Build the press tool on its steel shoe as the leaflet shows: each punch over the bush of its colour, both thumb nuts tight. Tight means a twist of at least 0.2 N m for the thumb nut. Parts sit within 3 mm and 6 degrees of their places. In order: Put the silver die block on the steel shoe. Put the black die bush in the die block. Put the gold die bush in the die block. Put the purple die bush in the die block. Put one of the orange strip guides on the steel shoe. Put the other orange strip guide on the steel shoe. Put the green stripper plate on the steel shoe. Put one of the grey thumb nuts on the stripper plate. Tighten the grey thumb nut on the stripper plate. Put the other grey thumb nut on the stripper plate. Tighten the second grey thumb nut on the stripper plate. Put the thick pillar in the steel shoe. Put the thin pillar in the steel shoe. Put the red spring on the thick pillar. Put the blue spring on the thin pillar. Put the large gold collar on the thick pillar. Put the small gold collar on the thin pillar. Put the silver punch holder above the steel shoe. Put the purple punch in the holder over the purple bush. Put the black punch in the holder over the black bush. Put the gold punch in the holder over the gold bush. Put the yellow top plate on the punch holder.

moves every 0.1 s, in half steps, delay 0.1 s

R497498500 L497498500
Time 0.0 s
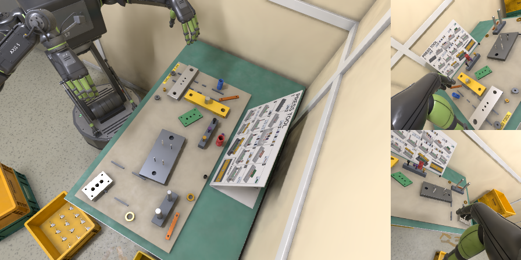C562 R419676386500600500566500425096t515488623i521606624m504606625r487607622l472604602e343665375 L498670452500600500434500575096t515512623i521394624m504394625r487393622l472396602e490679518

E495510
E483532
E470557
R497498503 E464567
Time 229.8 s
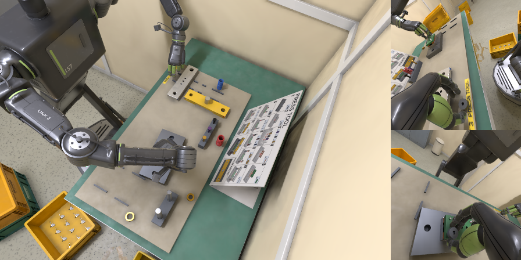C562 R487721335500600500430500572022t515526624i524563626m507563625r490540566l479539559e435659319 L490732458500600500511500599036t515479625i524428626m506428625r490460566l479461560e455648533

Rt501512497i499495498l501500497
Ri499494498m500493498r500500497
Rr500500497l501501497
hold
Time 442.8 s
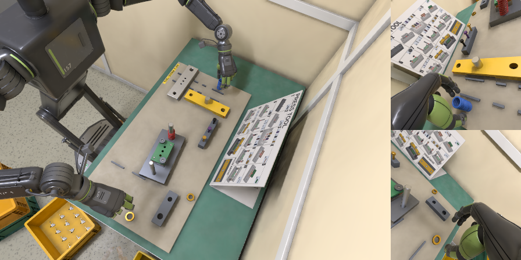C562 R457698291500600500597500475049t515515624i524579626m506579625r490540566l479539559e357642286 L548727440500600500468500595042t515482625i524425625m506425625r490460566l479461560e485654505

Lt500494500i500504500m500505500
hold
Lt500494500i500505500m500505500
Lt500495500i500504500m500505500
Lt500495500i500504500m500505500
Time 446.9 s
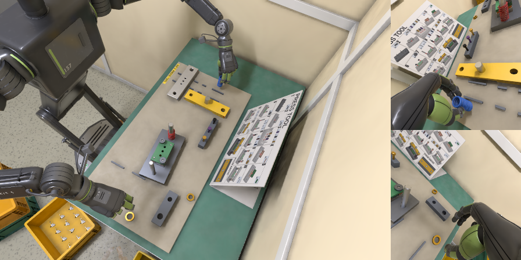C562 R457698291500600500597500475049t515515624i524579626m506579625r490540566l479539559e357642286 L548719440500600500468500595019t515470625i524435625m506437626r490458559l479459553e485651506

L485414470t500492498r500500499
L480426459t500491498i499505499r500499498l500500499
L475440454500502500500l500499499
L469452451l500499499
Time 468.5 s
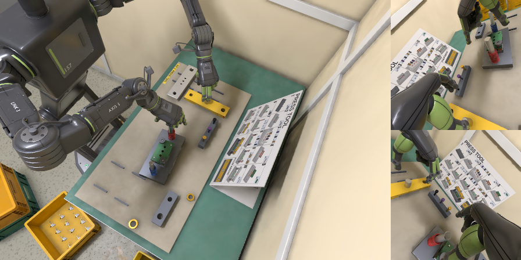C562 R494699365500600500599500489067t515489624i517601626m506543576r490540565l479539557e424632307 L523705407500600500468500595070t515496624i524411626m507411625r490460566l479460559e489639499

hold
hold
R489492483t500507502i500496501
R481484465t500516502i500488501
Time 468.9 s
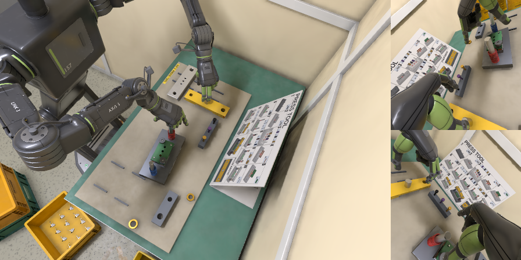C562 R494699365500600500599500489071t515488623i515604624m507544574r490540566l479539559e424632307 L523705407500600500468500595070t515496624i524411626m507411625r490460566l479460559e489639499

R473480444i500488501e454488465
R466478430i500492498e441488458
R462482423i500491489e433494455
R461488421t500500497i501488482
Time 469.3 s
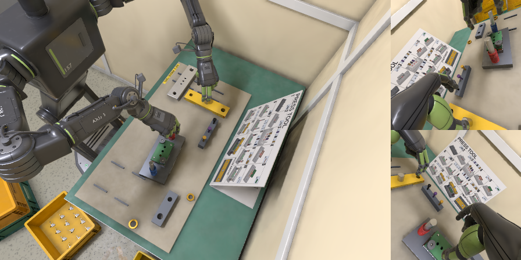C562 R488695352500600500599500489047t515504625i515589625m507544574r490540566l479539559e414630300 L523705407500600499468500595070t515496624i524411626m507411625r490460566l479460559e489639499

R461492421t500505493i501490485
R463494420t500511485i500498493
R467496420t501510484i500498498
R468498422t500506494i500497500e434506479
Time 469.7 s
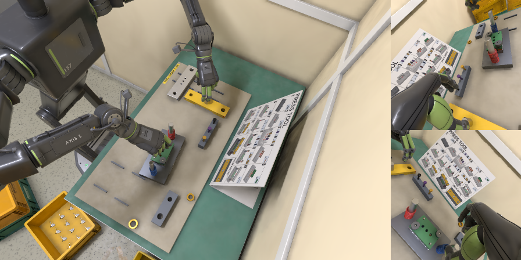C562 R480693335500600500599500489033t516513614i516578608m507544574r490540566l479539559e398631291 L523705407500600500468500595070t515496624i524411626m507411625r490460566l479460559e489639499

R469502419t500499505i501495499m500500499r500500499l500500499e436506483
R473504418t500502498i500500501m499500500r500500501l500500501
R474512415t500501496i500499499r499500500l501500500
R474520415t500501494i500502500m500500501r500500501l500500501
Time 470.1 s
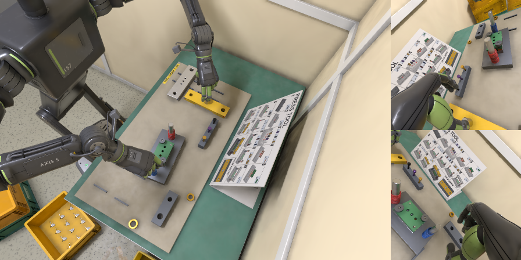C562 R474694317500600500599500489027t516517611i516574608m506544574r490540566l478539559e383633287 L523705407500600499468500595070t515496624i524411626m507411625r490460566l479460559e489639499

R476526416t499496501i500501500
R478528419t499500501i500498500m500500499r500500499l500500499
R479532426t500502498i500501500m500499500r500500499l501500500e474512497
R482536431t500502499i500499500
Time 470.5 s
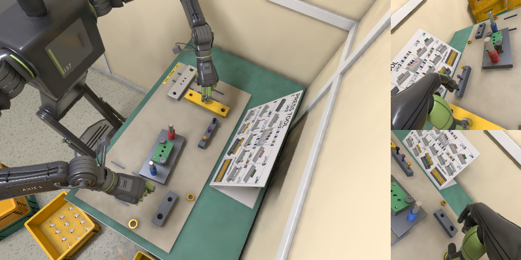C562 R469701298500600501599500489028t515516609i516574607m506544574r490540566l478539559e372639285 L523705407500600500468500595070t515496624i524411626m507411625r490460566l479460559e489639499

R482542437t500504499i500497499m500500497r500500498l500501498
R483554444t501500499i500501500m500501500r500500501l500501500
R484564450t501500499r500500501l500500501
R485570456m500500502
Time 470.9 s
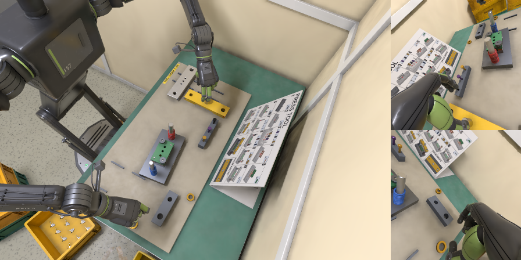C562 R466712284500600501599500489025t516518607i516574607m506544573r490540565l479540559e369642285 L523705407500600500468500595070t515496624i524411626m507411625r490460566l479460559e489639499

R487574469
R491576482e520520499
R494564492e522516500
R496546497e519514502
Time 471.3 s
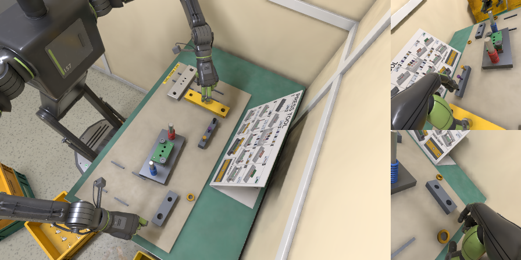C562 R464729278499600501599501489027t516518607i516576607m506544574r490540566l479539560e371647284 L523705407500600500468500595070t515496624i524411626m507411625r490460566l479460559e489639499

R498524501
hold
hold
R497496504
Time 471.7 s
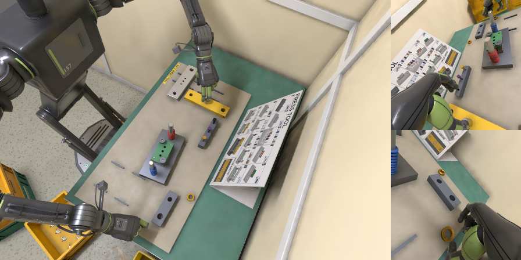C562 R464734278500600500599500489027t517518607i516576607m506544574r490540566l479539560e373649285 L523705407500600500468500595070t515496624i524411626m507411625r490460566l479460559e489639499

hold
hold
R499502503
R499506503
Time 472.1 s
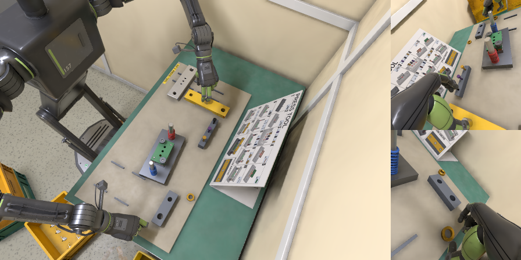C562 R463734278500600500599500489027t517518607i516576607m506544574r490540566l479539560e373649285 L523705407500600500468500595070t515496624i524411626m507411625r490460566l479460559e489639499

R500512504
R500514504
R500516504
R500516504
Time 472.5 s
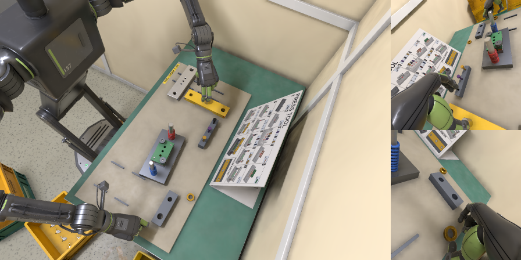C562 R464737278500600500599500489027t517518607i516576607m506544574r490540566l479539560e374650285 L523705407500600500468500595070t515496624i524411626m507411625r490460566l479460559e489639499

R499516503
R498516501
R498512501
R498508501
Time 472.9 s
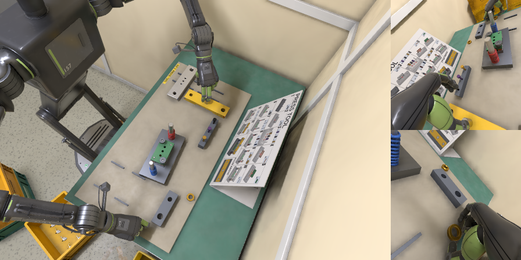C562 R464741278500600500599500489027t517518607i516576607m506544574r490540566l479539560e376652285 L523705407500600500468500595070t515496624i524411626m507411625r490460566l479460559e489639499

hold
hold
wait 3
R500496504
hold
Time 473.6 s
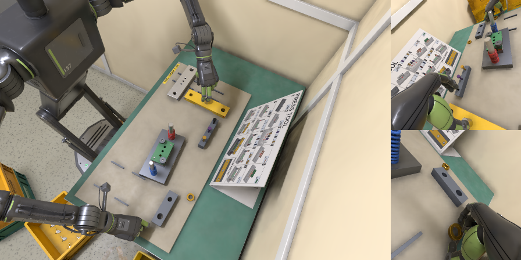C562 R464742278500600500599500489027t517518607i516576607m506544574r490540566l479539560e376652285 L523705407500600500468500595070t515496624i524411626m507411625r490460566l479460559e489639499

hold
hold
R496500502
hold
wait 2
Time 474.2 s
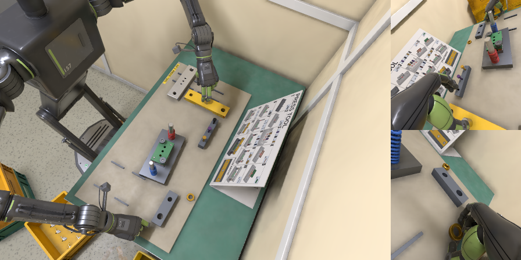C562 R464742278500600500599500489027t517518607i516576607m506544574r490540566l479539560e376652285 L523705407500600500468500595070t515496624i524411626m507411625r490460566l479460559e489639499

hold
Ri500499500
Rt500505500i500495501
hold
Ri500495500
Ri501495500
Ri501495500
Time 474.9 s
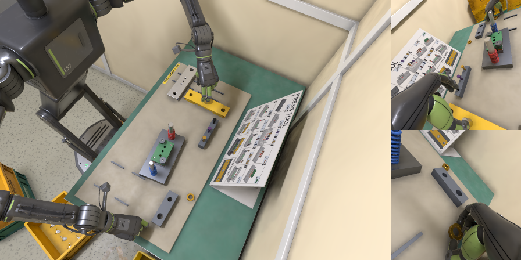C562 R464742278500600500599500489019t516523607i517570608m506544574r490540566l479539560e376652285 L523705407500600500468500595070t515496624i524411626m507411625r490460566l479460559e489639499

Rt501503500i501495500
Rt500500499i500499499
Rt500502499i500497499m500500498r500500499l500500499
Rt500503499i500497498m500500497r500500497l501500497
Rt500504499i500495498m500500497
Ri501495499m500500497r500500497l501500497
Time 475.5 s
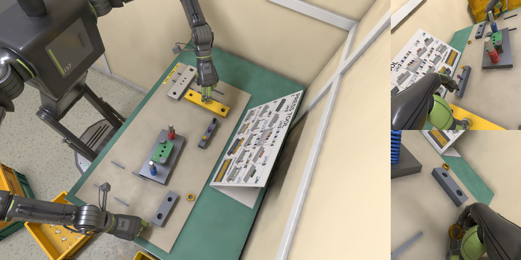C562 R464742278500600500599500489017t517524606i517567608m506544572r490540565l479539558e376652285 L523705407500600500468500595070t515496624i524411626m507411625r490460566l479460559e489639499

Rm500500497r500500497
Rm500500497l500500498
Rm500500497r500500497l500500498
hold
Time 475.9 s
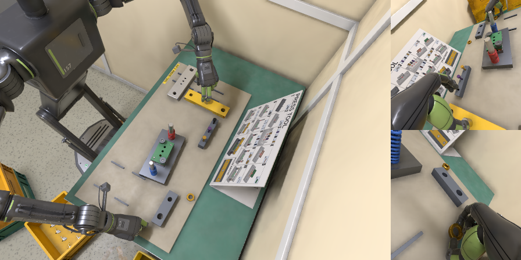C562 R463742278500600500599500489016t517524607i517567608m506544569r490540561l479539555e376652285 L523705407500600500468500595070t515496624i524411626m507411625r490460566l479460559e489639499

R499494503m500500497r500501498l500501498
R499486503
R499480503
R499476503m500501499r500501499l500501499
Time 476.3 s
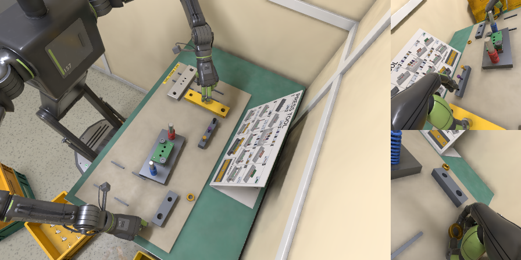C562 R464741278500600500599500489016t517525607i517568608m506544565r490541559l479540553e375652285 L523705407500600500468500595070t515496624i524411626m507411625r490460566l479460559e489639499

R499482503
R498490501
hold
hold
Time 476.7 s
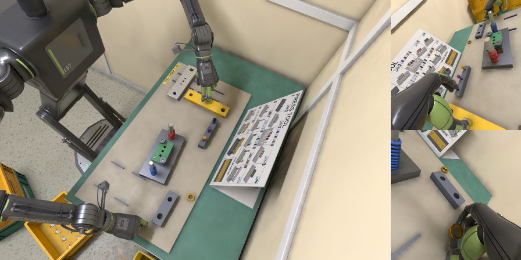C562 R464738279500600500599500489017t517525607i517568608m506545564r490541558l478541552e374651285 L523705407500600500468500595070t515496624i524411626m507411625r490460566l479460559e489639499

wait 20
R499494503
R499482503
R499466503
R498448505
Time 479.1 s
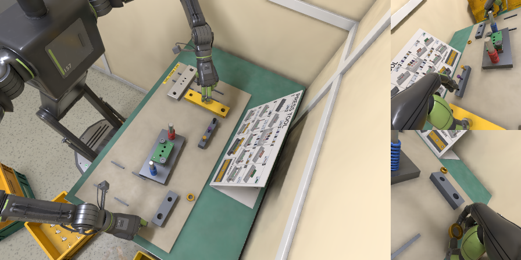C562 R464737278500600500599500489017t517525607i517568608m506545564r490541558l478541552e374651285 L523705407500600500468500595070t515496624i524411626m507411625r490460566l479460559e489639499

R498436510e484474499
R498430519
R498428528
R499430534
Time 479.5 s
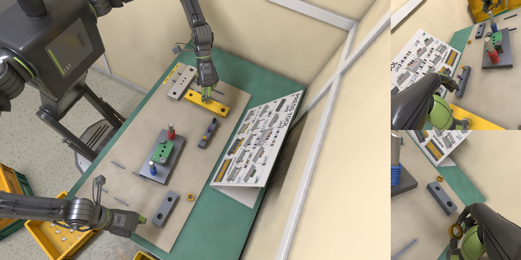C562 R464724280500600500599500489017t517525607i517568608m506545564r490541558l478541552e369646284 L523705407500600500468500595070t515496624i524411626m507411625r490460566l479460559e489639499

R500436540
R504444545
R507452546
R510456553
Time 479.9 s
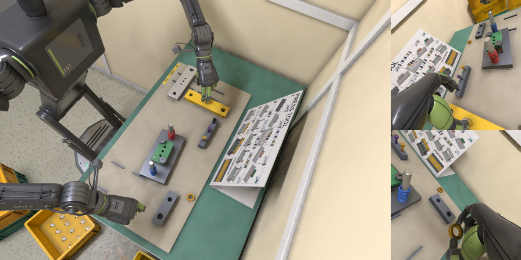C562 R464710288500600500599500489017t517525607i517568608m506545564r490541558l478541552e366643285 L523705407500600500468500595070t515496624i524411626m507411625r490460566l479460559e489639499

R514460560e521480501
R516464564e530478501
R519468566
R521476565
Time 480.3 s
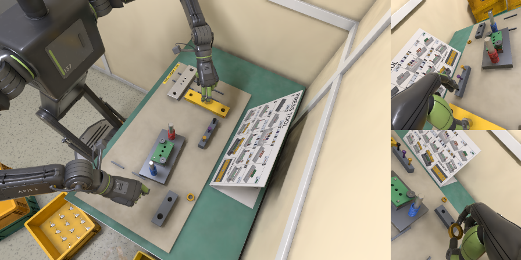C562 R467702301500600500599500489017t517525607i517568608m506545564r490541558l478541552e370639285 L523705407500600500468500595070t515496624i524411626m507411625r490460566l479460559e489639499

R518486565
R518490565
R521492565
R524494566e556484510
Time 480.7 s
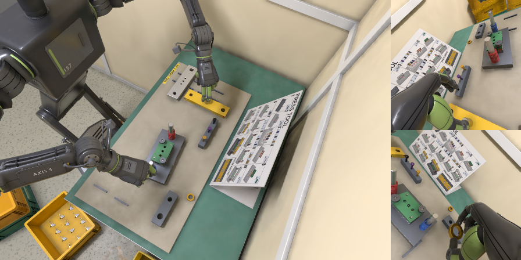C562 R472699315500600500599500489017t517525607i517568608m506545564r490541558l478541552e378637286 L523705407500600500468500595070t515496624i524411626m507411625r490460566l479460559e489639499

R524494566
R525494568
R525494568
R526496565
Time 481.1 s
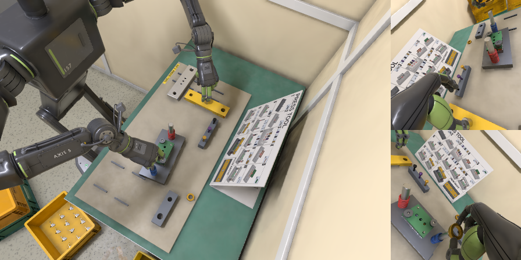C562 R478698329500600500599500489017t517525607i517568608m506545564r490541558l478541552e391634288 L523705407500600500468500595070t515496624i524411626m507411625r490460566l479460559e489639499

R525500564e564492526
R526504565e564492531
R526506565
R525508564
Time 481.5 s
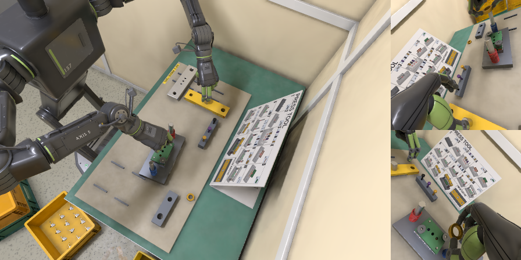C562 R484698344500600500599500489017t517525607i517568608m506545564r490541558l478541552e405632294 L523705407500600500468500595070t515496624i524411626m507411625r490460566l479460559e489639499

R526510561
R525516559t500502499i501494497r499501499
R523520556e554510538
R518516545
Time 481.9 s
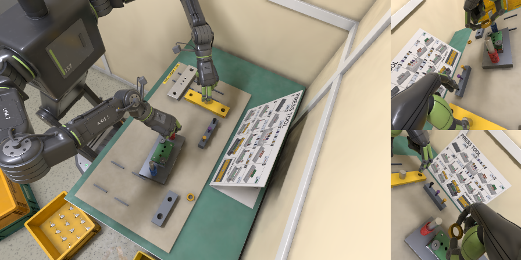C562 R490701358499600500599501489017t517525607i517567608m506545564r490542557l478541552e418634301 L523705407500600500468500595070t515496624i524411626m507411625r490460566l479460559e489640499

R511510532
R503504516
R500498504
hold
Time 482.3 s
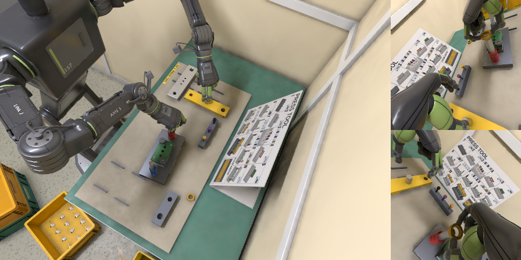C562 R493704365499600500599501489017t517525607i518567608m506545564r490542557l478541552e425636307 L523705407500600500468500595070t515496624i524411626m507411625r490460566l479460559e489639499

hold
hold
hold
R496498497
hold
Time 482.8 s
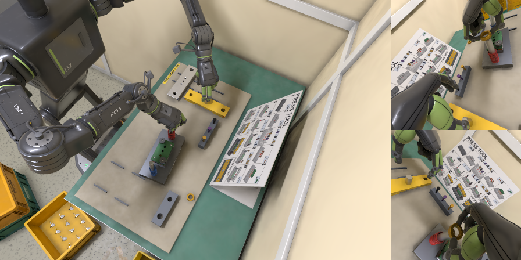C562 R494704365500600500599500489017t517525607i518567608m506545564r490542557l478541552e425636307 L523705407500600500468500595070t515496624i524411626m507411625r490460566l479460559e489639499

hold
R495498498
hold
R497498499
R497500499
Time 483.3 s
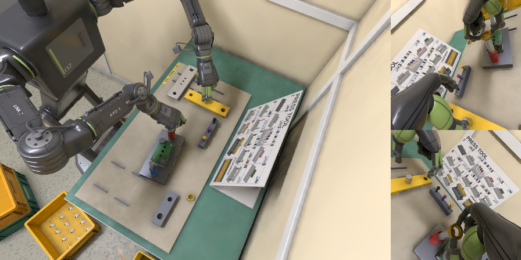C562 R493704365500600500599500489017t517525607i518567608m506545564r490542557l478541552e424636307 L523705407500600500468500595070t515496624i524411626m507411625r490460566l479460559e489639499

R497502499
R496502500
R496502502
R498504501
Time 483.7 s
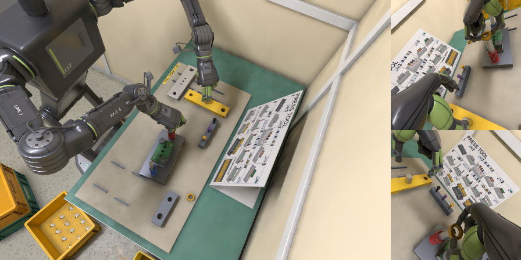C562 R493705365500600500599500489017t517525607i518567608m506545564r490542557l478541552e424636307 L523705407500600500468500595070t515496624i524411626m507411625r490460566l479460559e489639499

R497504499
R497504499
R497500499
hold
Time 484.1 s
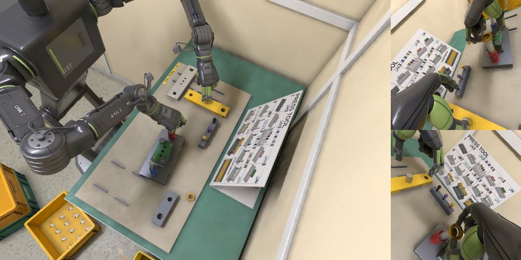C562 R493706365500600500599500489017t517524607i518567608m506545564r490542557l478541552e425637307 L523705407500600500468500595070t515496624i524411626m507411625r490460566l479460559e489639499

hold
R497498499
R497500499
R497502499
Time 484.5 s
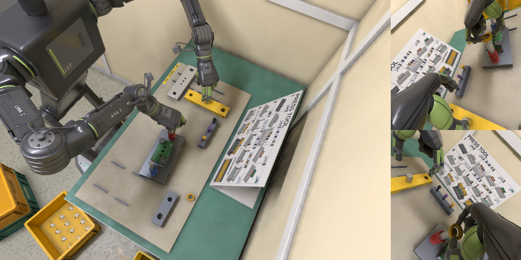C562 R493706365500600500599500489017t517524607i518567608m506545564r490542557l478541552e425637307 L523705407500600500468500595070t515496624i524411626m507411625r490460566l479460559e489639499

R497504499
R497504499
R497504499
R497504499
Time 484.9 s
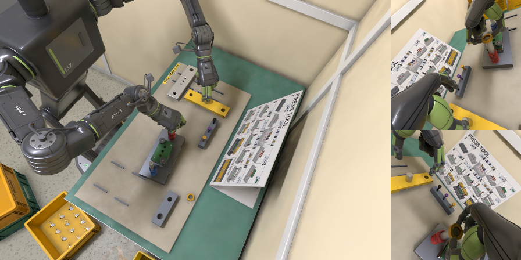C562 R493708365500600500599500489017t517524607i518567608m506545564r490542557l478541552e425638307 L523705407500600500468500595070t515496624i524411626m507411625r490460566l479460559e489639499

R497504499
R497504499
R497506499
hold
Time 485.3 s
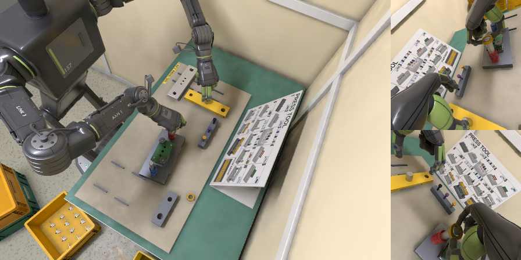C562 R494709365500600500599500489017t517524607i518567608m506545564r490542557l478541552e425639307 L523705407500600500468500595070t515496624i524411626m507411625r490460566l479460559e489639499

R496502497
hold
R497498499
hold
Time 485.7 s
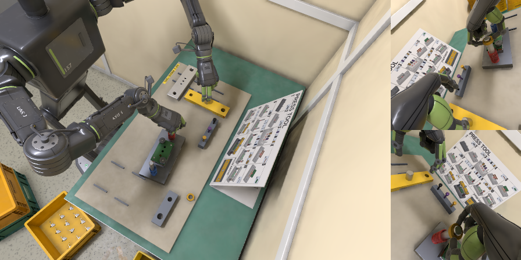C562 R493710365500600500599500489017t517524607i518567608m506545564r490542557l478541552e425640307 L523705407500600500468500595070t515496624i524411626m507411625r490460566l479460559e489639499

hold
R497500499
R497502499
R497504499
R497504499
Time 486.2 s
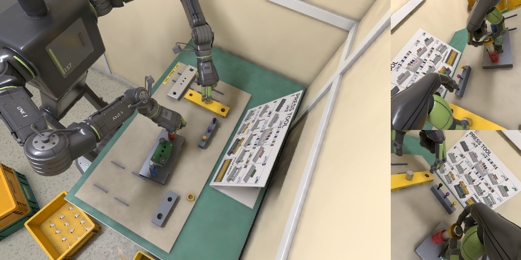C562 R494710365500600500599500489017t517524607i518567608m506545564r490542557l478541552e425640307 L523705407500600500468500595070t515496624i524411626m507411625r490460566l479460559e489639499

R496506500
R496504500
hold
hold
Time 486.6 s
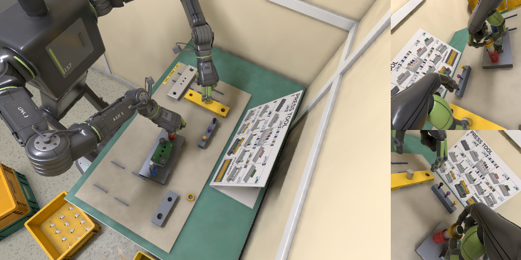C562 R493712365500600500599500489017t517524607i518567608m506545564r490542557l478541552e426641307 L523705407500600500468500595070t515496624i524411626m507411625r490460566l479460559e489639499

R497500499t499502499i500496499
Rt500501500i500499500
Rt500499500i500501500
Rt500496500i500503499
Rt500494500i500505499
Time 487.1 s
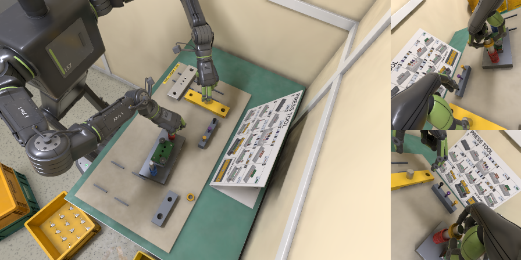C562 R493712365500600500599500489018t517524607i517568608m506545564r490542557l478541552e426641307 L523705407500600500468500595070t515496624i524411626m507411625r490460566l479460559e489639499

Rt498492500i499508499m500499504r500499504l500499503
Rt499496499i499506500m500500506
Rm500500506
Rm500500505r500500502l501498503
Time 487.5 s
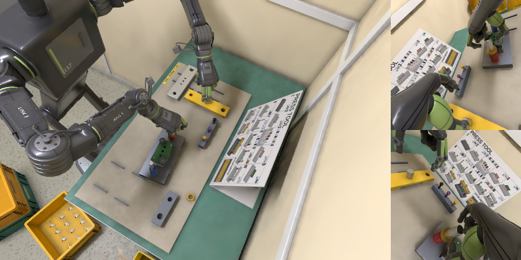C562 R493712365500600500599500489029t516516607i516576607m506544568r490541560l478540554e426641307 L523705407500600500468500595070t515496624i524411626m507411625r490460566l479460559e489639499

Rt500501500m500499504r500500502l501498503
Rm500499504
Rm500500503r500500502l500500502
Rr500500502
